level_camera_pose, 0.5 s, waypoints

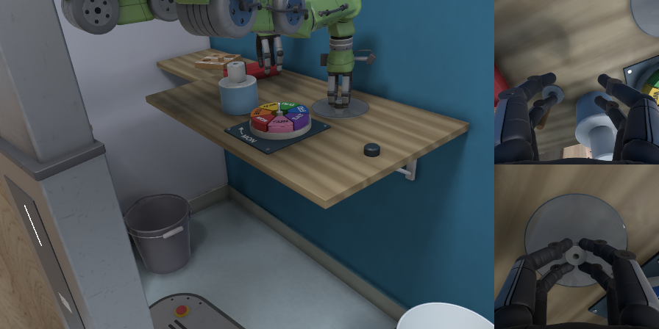R 219 445 1110, 0 100 0, -31 -1 -95, 7, tips 19 -12 145, 18 11 144, -18 9 144, -18 -11 144. L 36 364 1244, 0 100 0, 20 0 -98, 57, tips 19 37 146, 18 -37 147, -18 -37 147, -18 36 147. Base. Camera 463, -4 49 87, 100 9 0
R555611528500600500469499405007t500500500i500500500m500500500r500500500 L509591561500600500520500402057t500500500i500500500m500500500r500500500 B500500500

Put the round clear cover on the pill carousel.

R555609527500600500469500405000t500508497i500489495m500489495r500513494 Lt500499500
